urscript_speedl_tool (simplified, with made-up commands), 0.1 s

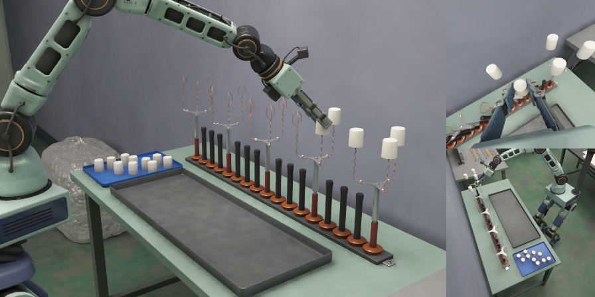R 238 367 1317, 67 72 19, 28 -1 -96, 32. Base. Camera 696, -1 32 95, 100 2 0

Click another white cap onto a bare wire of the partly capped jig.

speedl(in_tool([0.000, 0.000, 0.000, 0.00, 0.00, 0.00]), a=5)
rq_move(255)
set_base([0.000, 0.000, 0.00])
